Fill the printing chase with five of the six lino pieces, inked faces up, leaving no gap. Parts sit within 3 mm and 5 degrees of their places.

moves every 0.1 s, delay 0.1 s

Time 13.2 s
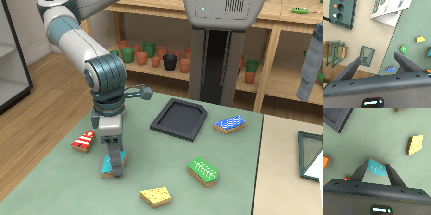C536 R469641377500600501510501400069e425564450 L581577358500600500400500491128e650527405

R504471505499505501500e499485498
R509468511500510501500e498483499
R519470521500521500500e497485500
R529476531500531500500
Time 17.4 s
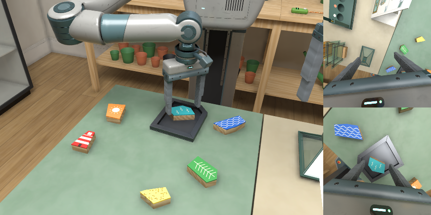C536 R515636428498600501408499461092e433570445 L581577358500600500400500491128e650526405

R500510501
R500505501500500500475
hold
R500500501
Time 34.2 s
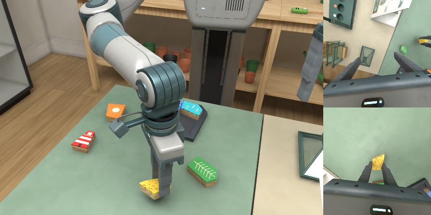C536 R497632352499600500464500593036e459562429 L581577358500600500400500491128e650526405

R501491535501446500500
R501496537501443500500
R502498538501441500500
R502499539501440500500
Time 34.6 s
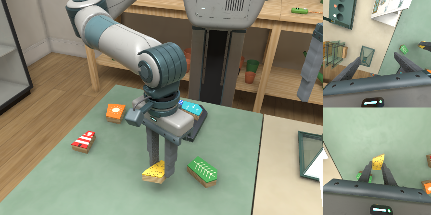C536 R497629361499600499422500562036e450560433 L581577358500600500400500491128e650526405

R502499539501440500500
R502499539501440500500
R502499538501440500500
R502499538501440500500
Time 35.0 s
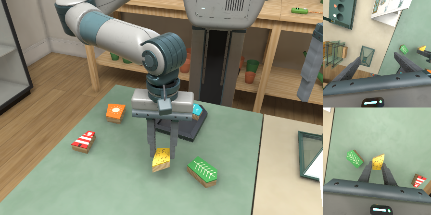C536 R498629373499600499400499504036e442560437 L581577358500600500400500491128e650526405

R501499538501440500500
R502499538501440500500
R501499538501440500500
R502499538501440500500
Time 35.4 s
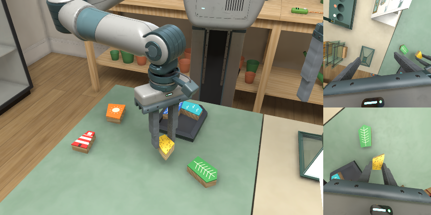C536 R499629384499600500417499444036e436560441 L581577358500600500400500491128e650526405

R502499538501440500500
R502499538501439500500
R502499538500439500500
R502499538500439500500e487494510
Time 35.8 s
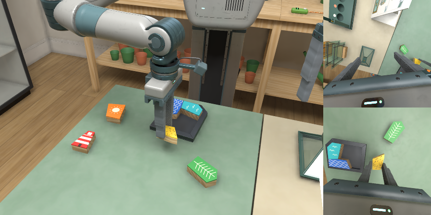C536 R499629395499600500467499406036e430559445 L581577358500600500400500491128e650526405

R502499538501440500500
R502501538501440500500
R502503538501441500500
R502506536501443500500
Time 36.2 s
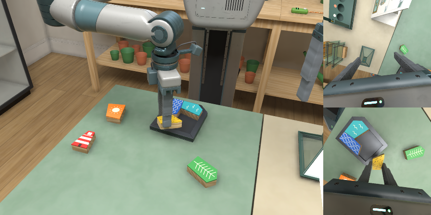C536 R500629406499600499531500405036e426557448 L581577358500600500400500491128e650526405

R501508534501447500500
R501509527501458500500
R501509520500469500500
R501506512500482500500
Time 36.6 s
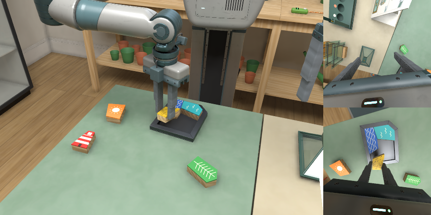C536 R500631416500600500577500436036e423558451 L581577358500600500400500491128e650526405

hold
hold
hold
hold
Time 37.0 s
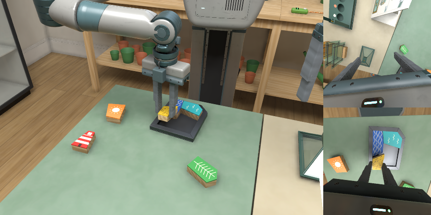C536 R500633419500600500586500449036e422559452 L581577358500600500400500491128e650526405

hold
R501501501500501500500
R502503501500502500500
R502505501
R501506501
R501507501
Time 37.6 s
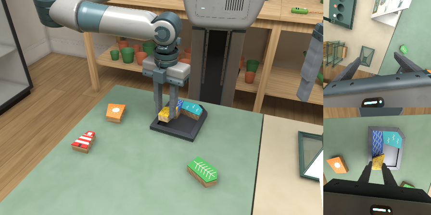C536 R501634419500600500586500448036e423560452 L581577358500600500400500491128e650526405

R501507501
R501507502
R500507502
R500507502
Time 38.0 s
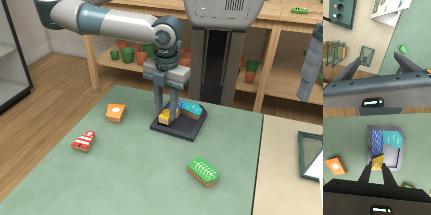C536 R501636419500600500585500448036e423561452 L581577358500600500400500491128e650526405

R499507501
R497506501
R495505502
R495504502
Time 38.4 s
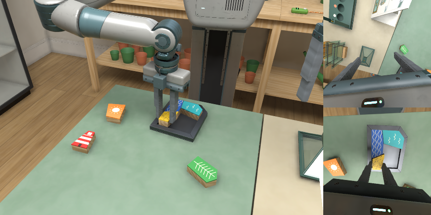C536 R501638419500600500585500448036e423562452 L581577358500600500400500491128e650526405

R496504502
R498504502
hold
R499502501
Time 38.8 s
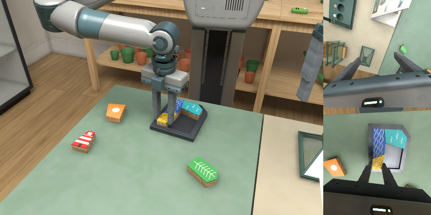C536 R500640420500600500585500448036e422563453 L581577358500600500400500491128e650526405

hold
R499500501
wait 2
R499490501
R500482501
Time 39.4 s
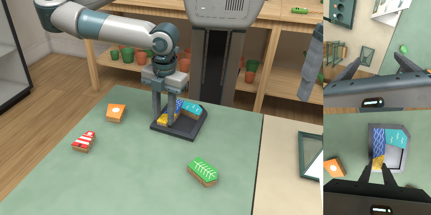C536 R500640420500600500585500448036e422564453 L581577358500600500400500491128e650526405

R501481500500499501500
R503486500500498500500
R504493498500497500500
R505497498500497500500
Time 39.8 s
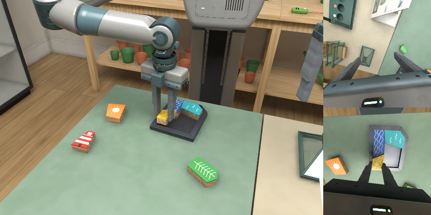C536 R500636420500600500586500449036e422561453 L581577358500600500400500491128e650526405

Re504495495
hold
R501499500
hold
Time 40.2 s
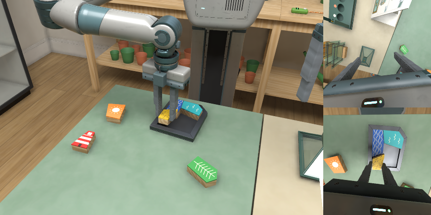C536 R501636419500600500587500451036e423560451 L581577358500600500400500491128e650527405

hold
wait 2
R500498501
R501496502500501500500
R501497502
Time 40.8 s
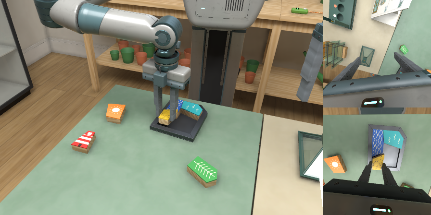C536 R501636419500600500587500451036e423560451 L581577358500600500400500491128e650527405

R500500502
R500504501
R500506501
R500507502
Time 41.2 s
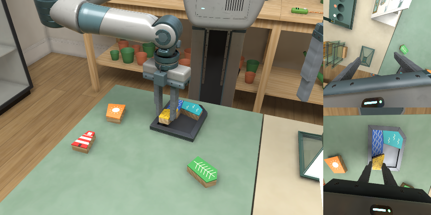C536 R501636419500600500587500450036e423560451 L581577358500600500400500491128e650527405

R501507502
R500507502
R499507501
R497506501
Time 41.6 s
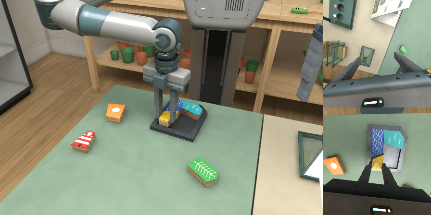C536 R501638419500600500587501450036e423561451 L581577358500600500400500491128e650527405

R496505502
R495504502
R496504502
hold
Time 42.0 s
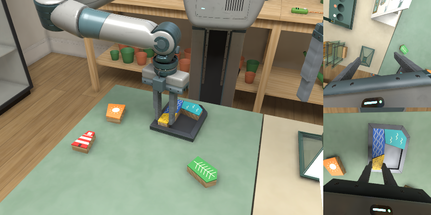C536 R500640419500600500587500450036e423562452 L581577358500600500400500491128e650527405

R499503501
R499502501
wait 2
R500499501
hold
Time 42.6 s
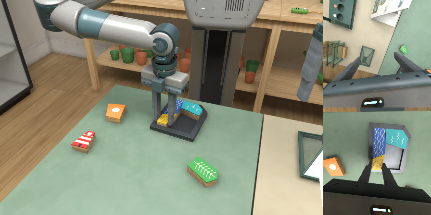C536 R500641419500600500587500450036e422563453 L581577358500600500400500491128e650527405

hold
hold
R500499501500500500510
hold
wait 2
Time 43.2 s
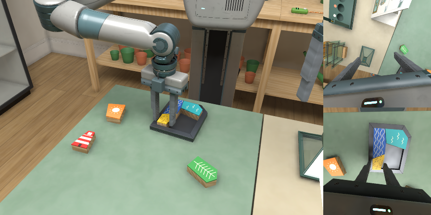C536 R500641419500600500587500450046e422563453 L581577358500600500400500491128e650527405

R500497501
R500492501
R498485502500499500500
R492478503500497500500
R481475506499493500529
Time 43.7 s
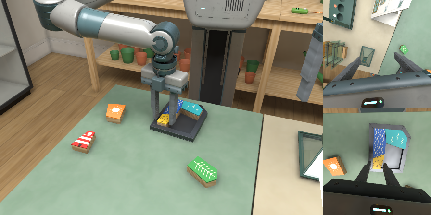C536 R499639419500600500587500450046e422562453 L581577358500600500400500491128e650527405

R464477511500488500500
R447482515500482500500
R432490519500478500500
R425497522500475500500
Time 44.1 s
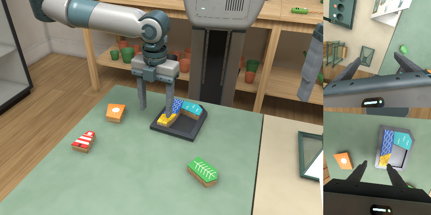C536 R491632421500600500591500460075e415557459 L581577358500600500400500491128e650527405

R424503522500475501500e458490565
R431506520500477501500
R446507516500482501500
R462506511500487501500
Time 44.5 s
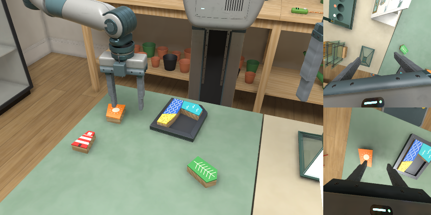C536 R468632428500600500599500484075e401554479 L580577359500600500400500491128e650527405

R479504507
hold
hold
hold
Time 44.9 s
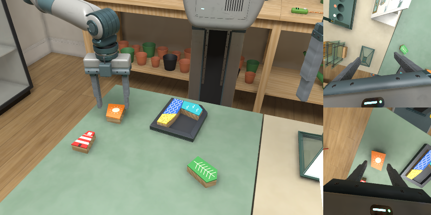C536 R459634430500600500600500495075e397554488 L581577358500600500400501491128e649527405

hold
hold
hold
R501499500
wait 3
R502504502
R502509502
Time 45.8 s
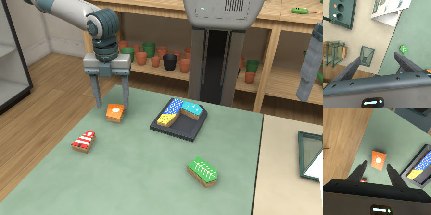C536 R459634430499600500600501496075e397554488 L581577358501600500400501491128e649527405

R503515503
R502517502
R501516502
R501512501
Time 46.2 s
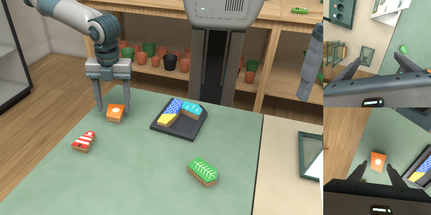C536 R459639431499600500600501496075e398555487 L581577358500600500400501491128e649527405

R501507501
R501503501500500500476
R501501501
hold
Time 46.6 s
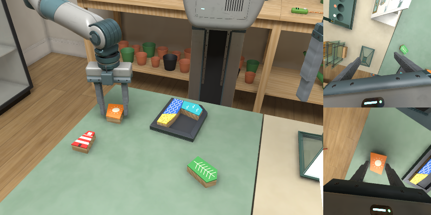C536 R459641431499600500600501496053e398557487 L581577358501600500400501491128e649527405

R500500501500500500497
R500498501
R500490501
R501481500500501500500
R505472499500505500500
R512468498500511500500
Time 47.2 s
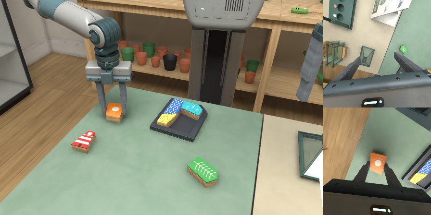C536 R459639431500600500600500495053e398556487 L581577358501600500400501491128e649527405

R524470495500522500500
R535476492500533500500
R545484488500544500500e521499458
R551492487500550500500e525501453
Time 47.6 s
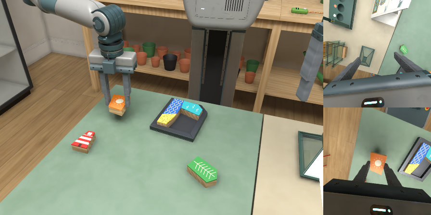C536 R464631429500600500597500477053e399554483 L581577359501600500400501491128e649527405

R555496486500554500500
R556498486500556500500
R556499486500557499500
R557499486499557499500
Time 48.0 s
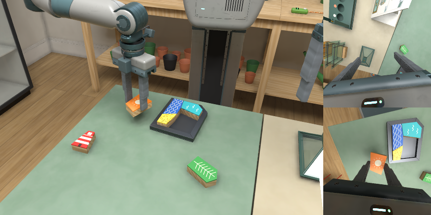C536 R480629425499600500572501430053e408554468 L581577358501600500400501491128e649527405

R557501487499557499500
R556503486499556500500
R554506487500554500500e543513460
R550508488500550499500e540513466
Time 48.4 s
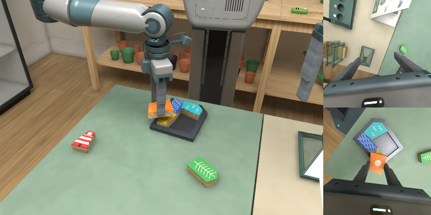C536 R497629420499600500519500402053e420558454 L581577358501600500400501491128e649527405

R539509490500540499500
R528509494499529499500
R516506497
R508503499499508500500
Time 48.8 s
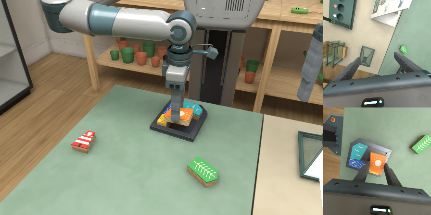C536 R510632417499600501473500404053e431562445 L581577358500600500400500491128e650526405

hold
hold
hold
hold
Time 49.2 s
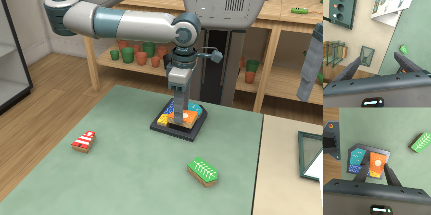C536 R512633416499600500467500406053e433563444 L581577358500600500400500491128e650526405

hold
hold
R499499501
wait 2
R499500501
R498501500500501500500
R498503500
R499505500
R499506501
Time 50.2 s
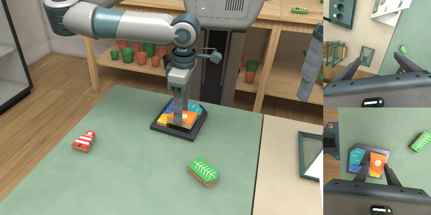C536 R512634416499600500466500406053e432563444 L581577358500600500400500491128e650526405

R498506502
R498505503
R498505503
R499505502
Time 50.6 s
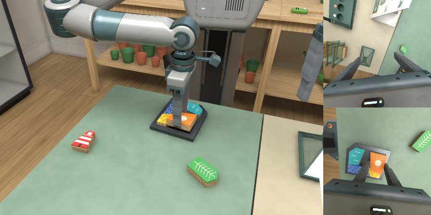C536 R511636416499600500466500406053e432564444 L581577358500600500400500491128e650526405

R499506502
R499506501
R499506500
R499506499
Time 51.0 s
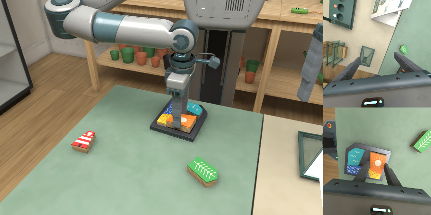C536 R511638416499600500466500406053e432565445 L581577358500600500400500491128e650526405

R500505499
R500504499
R500504499
hold
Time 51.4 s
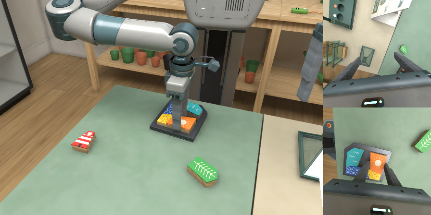C536 R511639416499600500466500406053e432566445 L581577358500600500400500491128e650526405

hold
R499500500
hold
hold
R499500500499500500510
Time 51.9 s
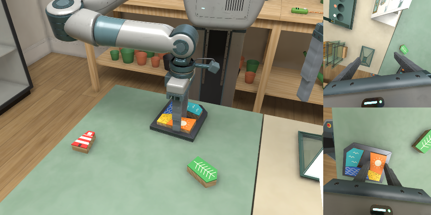C536 R511640416500600500466500406053e432567445 L581577358500600500400500491128e650527405

hold
hold
R500499501500500500500
R500495501
R500488501
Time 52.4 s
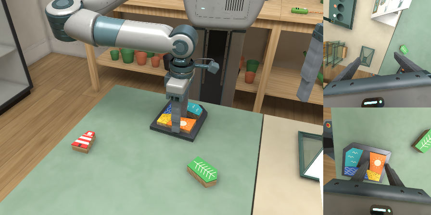C536 R511640416500600500466500406063e432567445 L581577358500600500400500491128e650527405

R496480500
R490475499
R475475495500499500526
R457478490
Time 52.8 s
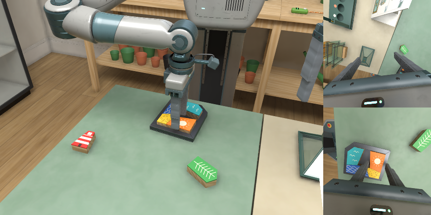C536 R510636415499600500466500406063e431564445 L581577358500600500400500491128e650526405

R439484486
R426490482
R419495480e459489541
R415498479500499500500e462488541
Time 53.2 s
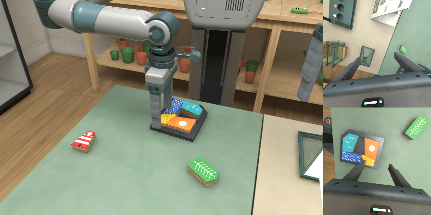C536 R495631411500600500467500406089e421560453 L581577358500600500400500491128e650526405

R413499479e467490539
R413500479
R415502480
R419505481499499501500
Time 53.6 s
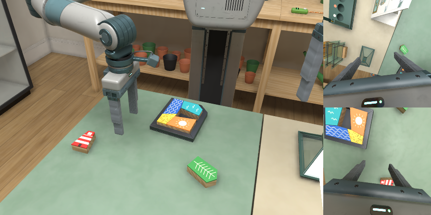C536 R469630405500600501468501405089e410557466 L581577358500600500400500491128e650526405

R431507484
R447507488
R466506492
hold
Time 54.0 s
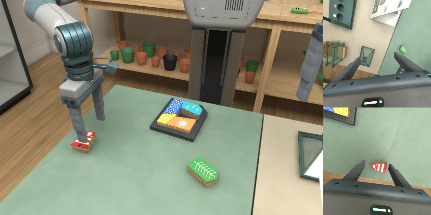C536 R447632399500600500469501405089e405557473 L580577358500600500400501491128e650526405

hold
hold
hold
hold
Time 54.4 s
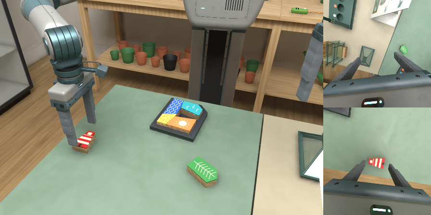C536 R442634398500600500469500405089e404557474 L581577358500600500400501491128e650526405

hold
hold
R502499501
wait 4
R501503502
R501508503500501500500
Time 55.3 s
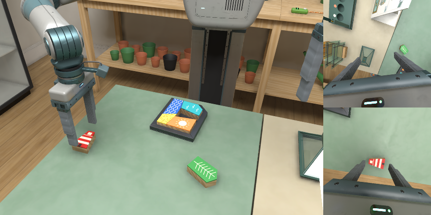C536 R442634398500600500469500405089e404557474 L581577358500600500400501491128e650526405

R501513503
R500516503
R500514502
R500511501
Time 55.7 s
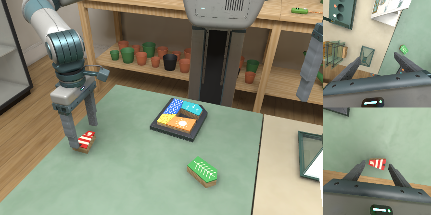C536 R442637398500600500468500405089e405559474 L581577358500600500400501491128e650526405

R501506501
R501503501500500500471
hold
hold
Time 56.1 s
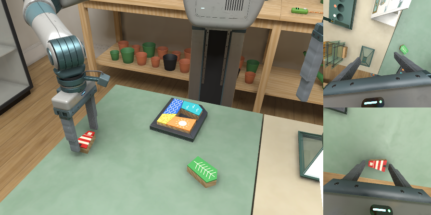C536 R442640399500600500468500405087e405560474 L581577358501600500400501491128e650526405

hold
R500497501
R500490501500500500492
R501480501500501500500
R507472503500504500500
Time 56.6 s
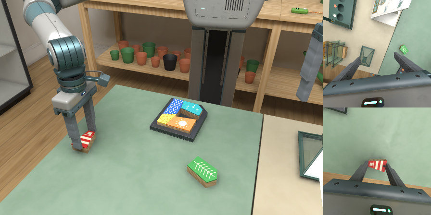C536 R442640399500600500468500405066e405560474 L581577358501600500400501491128e650526405

R517468506500509500500
R533471512500520500500
R549476517500530500500e506490488
R564484523500539500500e510496483
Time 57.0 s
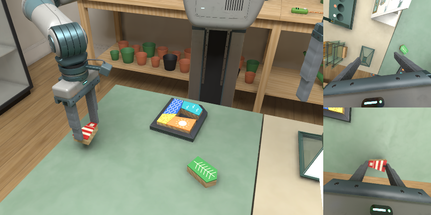C536 R446631400500600500460500408066e404557474 L581577358501600500400501491128e650526405

R573491527500545500500e515502477
R578496529500548500500e519505472
R580499530501550499500e523508468
R580499530501551499500e530511463
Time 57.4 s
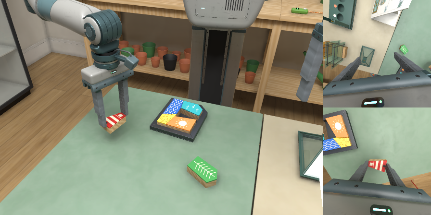C536 R466628407499600499425499434066e408556469 L581577358501600500400501491128e650526405

R581499531501551499500e533512461
R581501531500551499500
R580503531500550499500
R577506529500549499500
